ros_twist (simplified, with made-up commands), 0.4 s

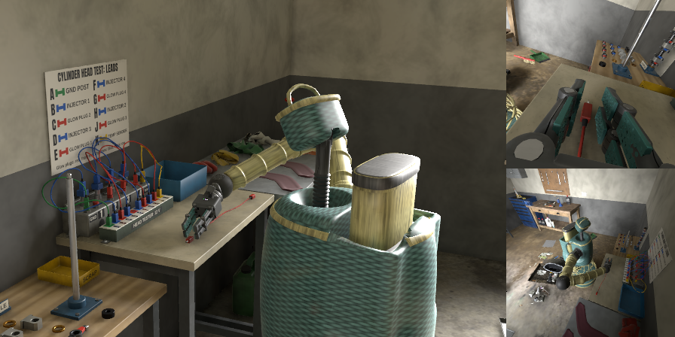R 494 -4 838, -19 92 -34, 98 21 0, 27. Base. Camera -654 1433 1561, 52 -81 -27, -84 -55 2

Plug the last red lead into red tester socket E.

twist: {linear: {x: 0.000, y: 0.001, z: -0.008}, angular: {x: 0.00, y: 0.00, z: 0.00}}
gripper: {position: 0.027}
cmd_vel: {linear: {x: 0.000, y: 0.000}, angular: {z: 0.000}}
